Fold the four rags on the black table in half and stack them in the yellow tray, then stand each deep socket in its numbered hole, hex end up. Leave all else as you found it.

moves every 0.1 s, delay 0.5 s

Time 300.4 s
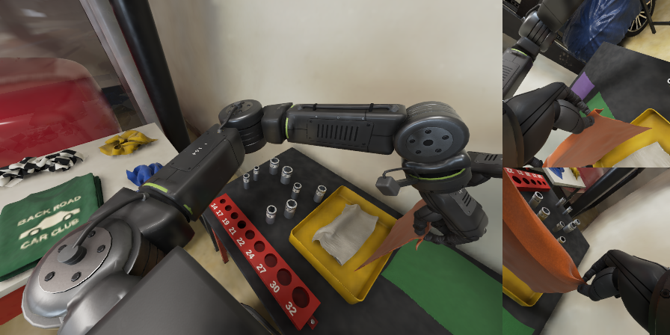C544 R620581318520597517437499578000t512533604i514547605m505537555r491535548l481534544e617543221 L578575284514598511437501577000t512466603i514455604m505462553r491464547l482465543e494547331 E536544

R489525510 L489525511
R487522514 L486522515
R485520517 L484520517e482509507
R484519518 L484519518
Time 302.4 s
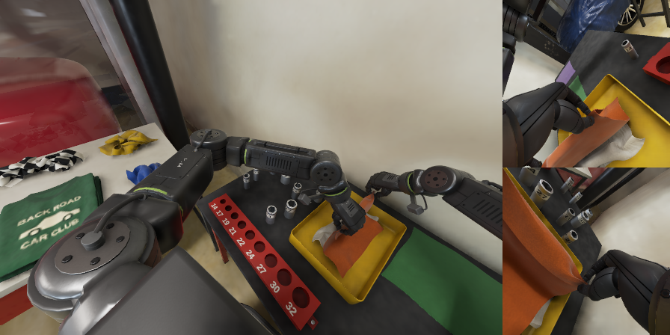C544 R603618340520597517437499578000t513533604i514547605m505537555r491535548l481534544e609559242 L561613305514598510438501578000t512466603i514455604m505462553r491464547l482465543e471568338 E536544

R488516513 L488517513
R491513510 L490513510
R493509507 L493510507
R495506503 L496506504
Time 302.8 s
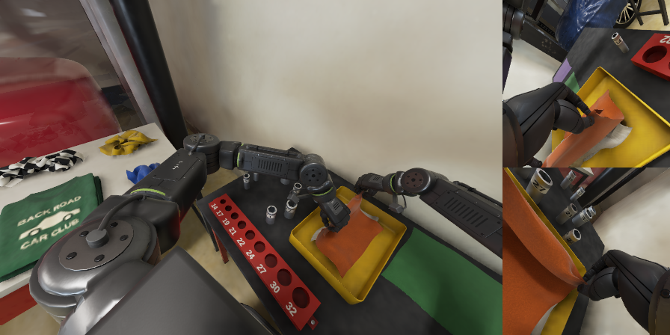C544 R599624344520597517437500578000t513533604i514547605m505537555r491535548l481534544e604563248 L557619310514598510438501578000t512466603i514455604m505462553r491464547l482465543e465571337 E536544

hold
hold
hold
hold
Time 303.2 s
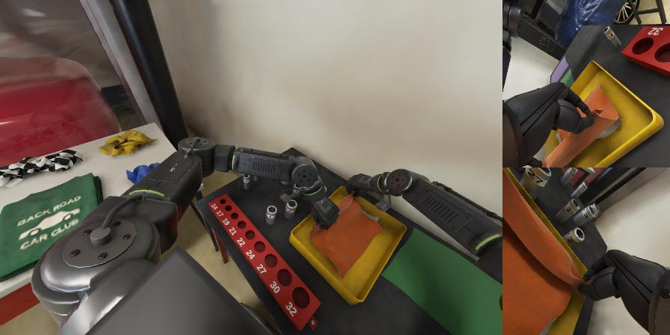C544 R595630349520597517437500578000t513533604i514547605m505537555r491535548l481534544e599568253 L553625315514598510437501578000t512466603i514455604m505462553r491464547l482465543e461574337 E536544

hold
hold
R500498498 L500499498
hold
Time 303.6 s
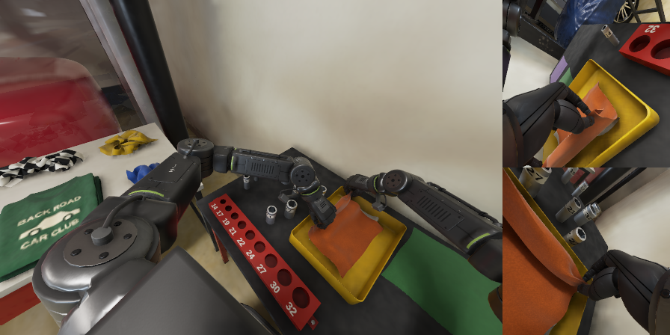C544 R595631350520597517437499578000t513533604i514547605m505537555r491535548l481534544e597569255 L552626316514598510437501578000t512466603i514455604m505462553r491464547l482465543e460575337 E536544

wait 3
R501499497 L501499497
R503498494 L503498494
R505497491 L506498491
R507496487 L508497488
R509495484 L510497484e514498500
R510495482 L511497481500499500500e515497500
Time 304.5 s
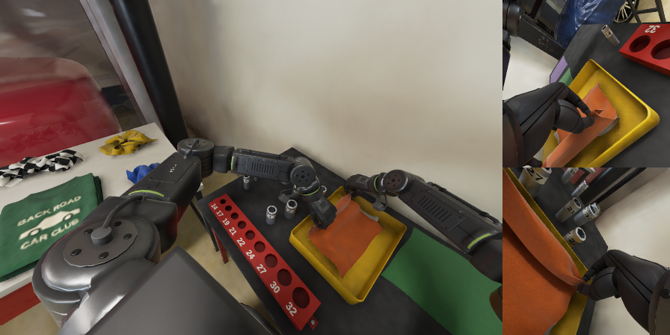C544 R595631350520597517437499578000t513533604i514547605m505537555r491535548l481534544e597569254 L552626316514598510437501578000t512466603i514455604m505462553r491464547l482465543e460575337 E536544

R512496481 L512499480
R512498480 L513502480
R511501481e511496486 L513504480
R511502481e510497487 L512506480
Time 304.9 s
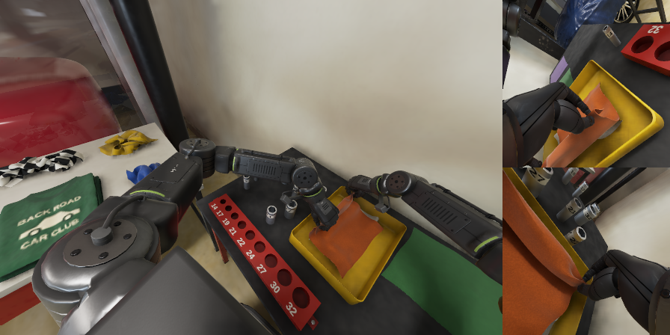C544 R596631348520597517437499578000t513533604i514547605m505537555r491535548l481534544e599568252 L554626314514598510437501578000t512466603i514455604m505462553r491464547l482465543e462575337 E536544

R511503482e509498487 L512507480
R510504482e509501487 L512508480
R510505482e508503487 L512509480
R510505481e508504486 L511509481
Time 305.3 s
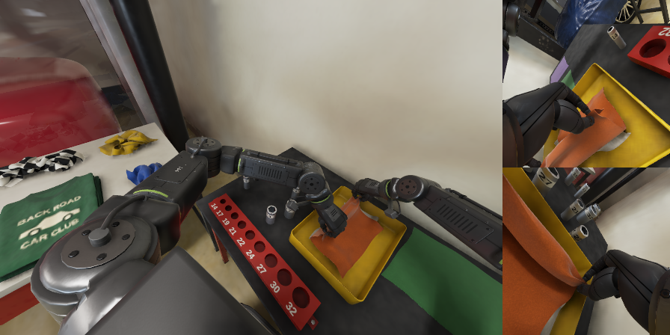C544 R600630343520596517437499578000t513533604i514547605m505537555r491535548l481534544e604567247 L557625308514598511437501578000t512466603i514455604m505462553r491464547l482465543e466574337 E536544

R511506481 L511510481
R511507481 L511511482
R511507482 L511512482
R510508483499500500500 L510513484
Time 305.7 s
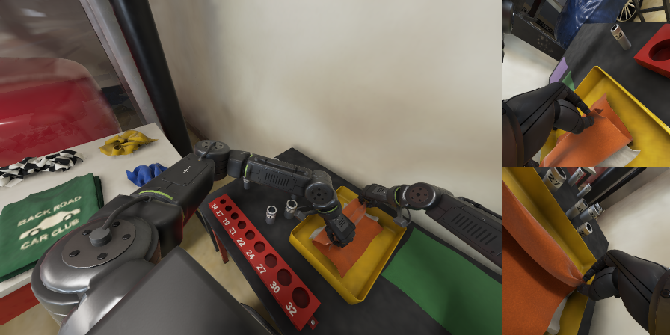C544 R603631337520596517437499578000t513533604i514547605m505537555r491535548l481534544e608566242 L562628302514599510437501577000t512466603i514455604m505462553r491464547l482465543e471576336 E536544

R507511487 L507515487
R503514492 L503518493
R499515498 L499518498
R497514501 L497517501
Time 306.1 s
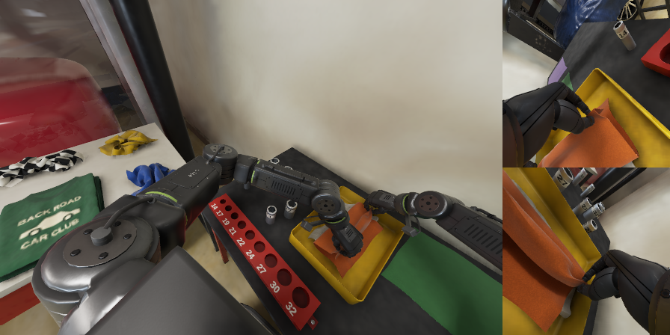C544 R607633332520597517437499578000t513533604i514547605m505537555r491535548l481534544e610567237 L565631297514598510437501577000t512466603i514455604m505462553r491464547l482465543e477578334 E536544

R497512502 L496514503
R497508502 L496511502
R498505501
hold
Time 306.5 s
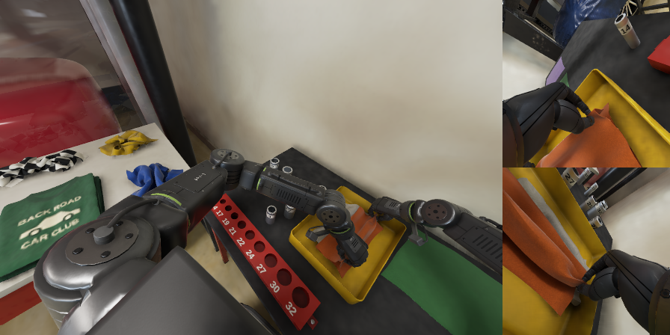C544 R609636328520597516437500578000t513533604i514547605m505537555r491535548l481534544e612569234 L568636293514599510437501577000t512466603i514455604m505462553r491464547l482465543e480581332 E536544

hold
L499500500
hold
hold
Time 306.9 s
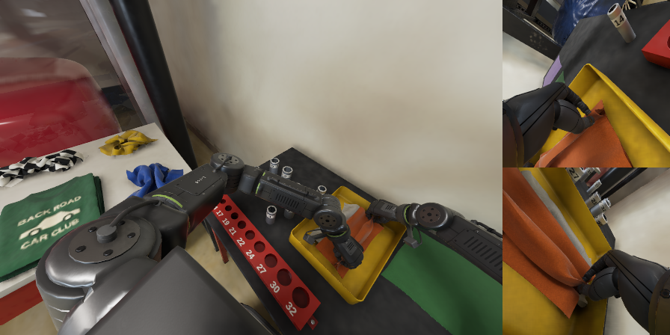C544 R609640328520597516437500578000t513533604i514547605m505537555r491535548l481534544e610572235 L568640293514598510437501577000t512466603i514455604m505462553r491464547l482465543e479583331 E536544

hold
hold
R498499500
hold
hold
R499499500
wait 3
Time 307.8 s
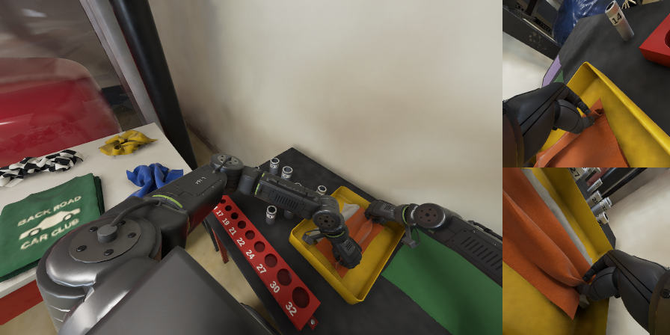C544 R609641329520597516437500578000t513533604i514547605m505537555r491535548l481534544e610572236 L567642294514598511437501577000t512466603i514455604m505462553r491464547l482465543e479584331 E536544

R497499501 L498499500
R495498503 L497500501
R494498505 L497500502
R493498506501501500500 L496500503
R494498506 L496500503
R494498506 L496500503500501500500
R494498506 L496500503
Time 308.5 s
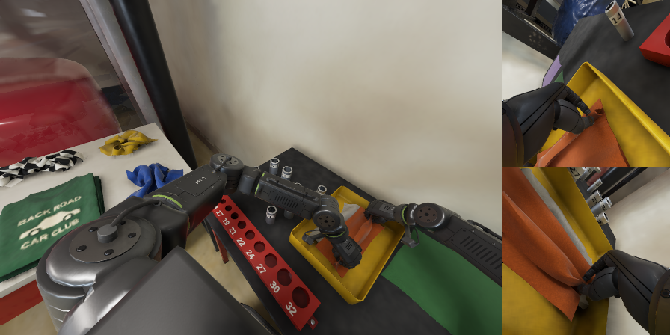C544 R609641329520597516437500578000t513533604i514547605m505537555r491535548l481534544e610572236 L567642294514598511437501577000t512466603i514455604m505462553r491464547l482465543e479584331 E536544

R494498506 L496501503
R495498504
hold
hold
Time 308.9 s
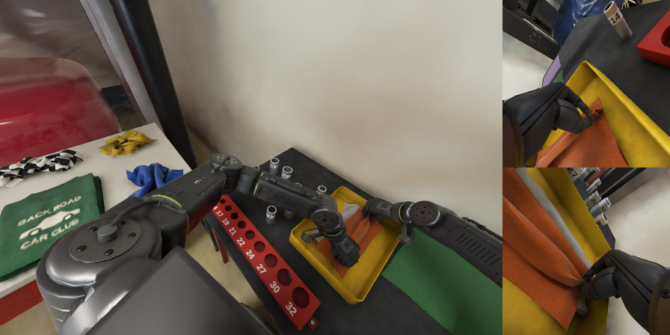C544 R607641331520597516437499578000t513533604i514547605m505537555r491535548l481534544e609572237 L566642295514598511437501577000t512466603i514455604m505462553r491464547l482465543e478584331 E536544

hold
R498497500 L499497500
R498495501 L498494501
R497492502 L496490503
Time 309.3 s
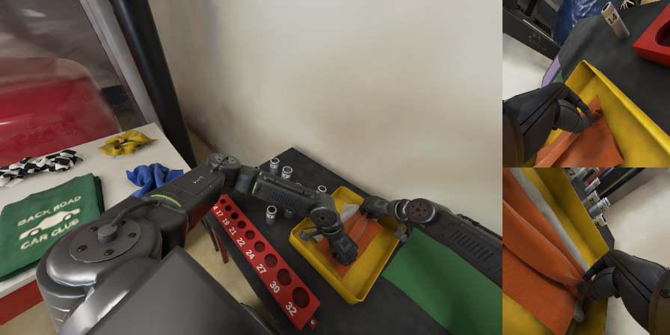C544 R606641333520597517438499578000t513533604i514547605m505537555r491535548l481534544e608572239 L565642296514598510437501578000t512466603i514455604m505462553r491464547l482465543e477584331 E536544

R496490502 L495487504
R495487503e500491505 L494483506
R495485504500500499500 L493480507
R495483505 L492478508e493487507
R494483505 L492478509e492486507
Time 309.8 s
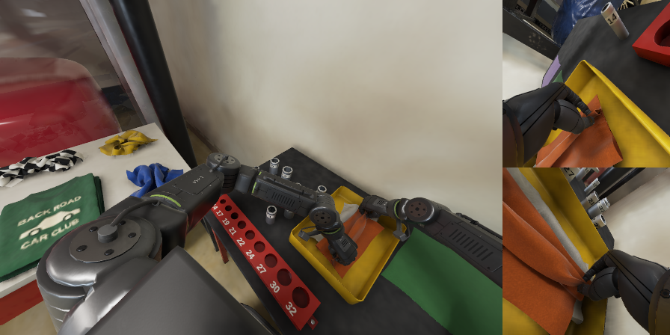C544 R605640333520597517438499578000t513533604i514547605m505537555r491535548l481534544e608572239 L565642296514598510437501578000t512466603i514455604m505462553r491464547l482465543e477584331 E536544

R493483506500499500500 L491478509
R492484507 L490480510
R491485509 L489482512
R490488511 L488485515
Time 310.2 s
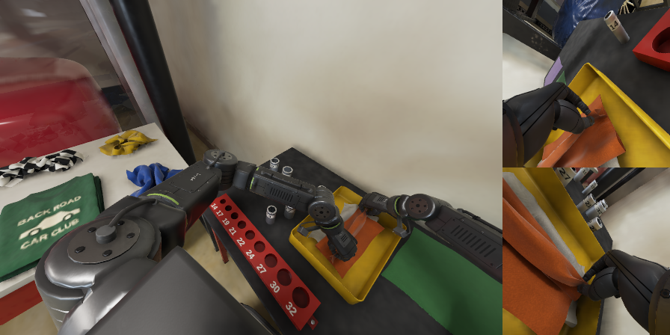C544 R604637334520597517438499578000t513533604i514547605m505537555r491535548l481534544e608569240 L564637298514598510437501578000t512466603i514455604m505462553r491464547l482465543e475581333 E536544

R489490513 L487487516
R488491514 L486489517
R487491514 L485489517
R488491514 L485490518
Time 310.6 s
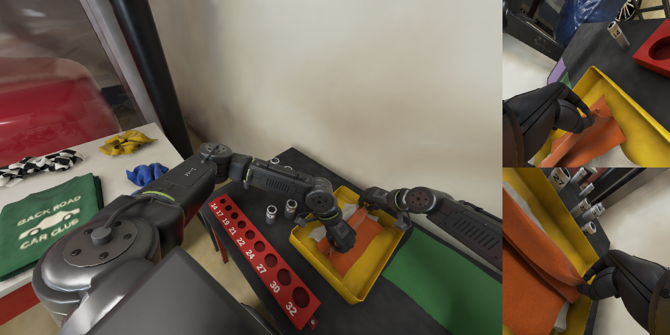C544 R603632336520596517437500578000t513533604i514547605m505537555r491535548l481534544e608566242 L561630301514598510437501578000t512466603i514455604m505462553r491464547l482465543e472577335 E536544

R488491514 L486489517
R489492512 L487490516
R493494507 L492493509
R499497499 L499497500
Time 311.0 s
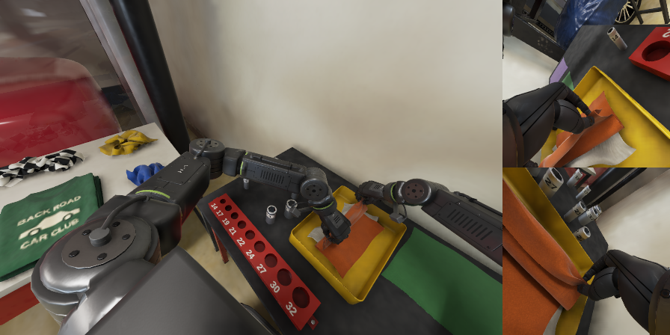C544 R600628340520597517437500578000t513533604i514547605m505537555r491535548l481534544e606565245 L558626306514598510437501578000t512466603i514455604m505462553r491464547l482465543e467574337 E536544

R505500492 L506502490
R509503486 L511505484
R511505484e508500490 L513507481
R512506483 L514508481500499500500
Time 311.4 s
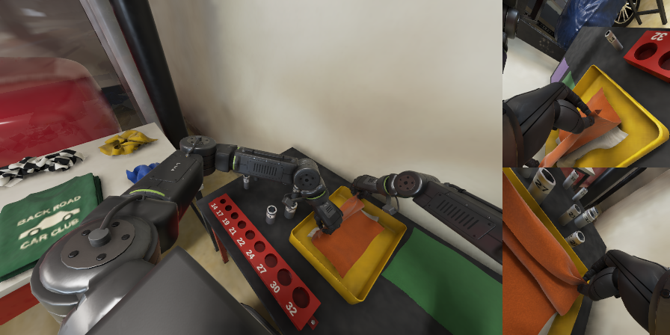C544 R596626345520597517437500578000t513533604i514547605m505537555r491535548l481534544e603564249 L553623311514598510437501578000t512466603i514455604m505462553r491464547l482465543e462573337 E536544

R511506484 L513509481
R510508484 L512511482
R509509485 L512513483e518506496
R509510486 L512514483
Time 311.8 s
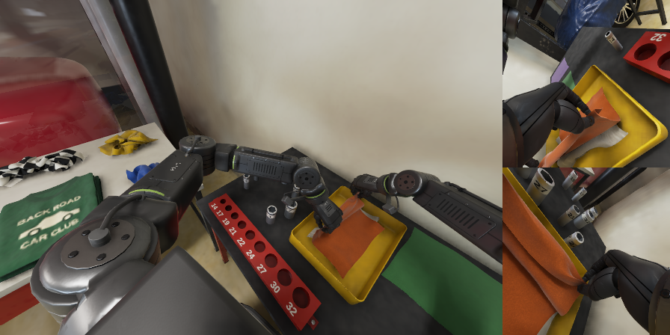C544 R597626344520596517437500578000t513533604i514547605m505537555r491535548l481534544e604564248 L554623310514598510438501578000t512466603i514455604m505462553r491464547l482465543e463573337 E536544

R509510487 L512514483
R509510487 L511514484
R508510487 L511514484
R508510487 L511515484
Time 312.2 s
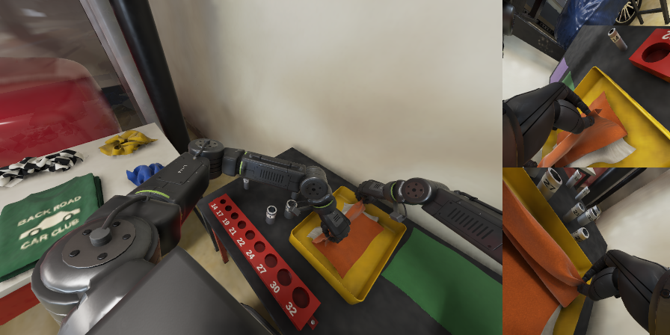C544 R600628339520596517437500578000t513533604i514547605m505537555r491535548l481534544e607564244 L558626305514599510437501578000t512466603i514455604m505462553r491464547l482465543e468575336 E536544

R508512488 L510516485
R506513490 L509517487
R504515493 L505517491
R502515496 L502517495
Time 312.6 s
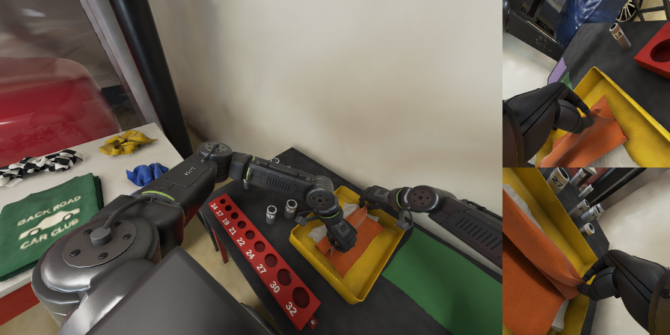C544 R603631336520596517437500578000t513533604i514547605m505537555r491535548l481534544e609566241 L562630300514599510437501578000t512466603i514455604m505462553r491464547l482465543e473577335 E536544

R500513498 L499514498
R499510499 L499511499
R499506499 L499507499
R499503499
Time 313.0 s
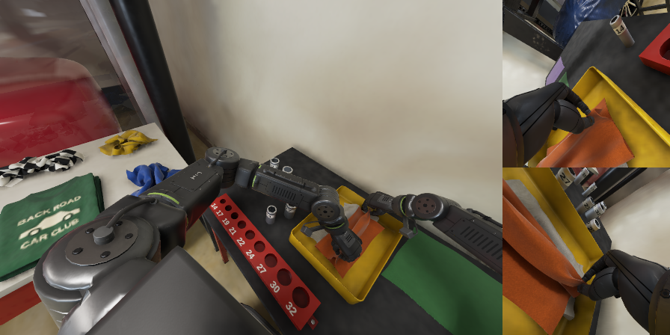C544 R606635332520596517437500578000t513533604i514547605m505537555r491535548l481534544e610568238 L566635295514599510437501578000t512466603i514455604m505462553r491464547l482465543e477580333 E536544

hold
hold
hold
R500499498t501505499i501495499m500500501r500500501l501500501 L500499499t502490496i502510496m500500501
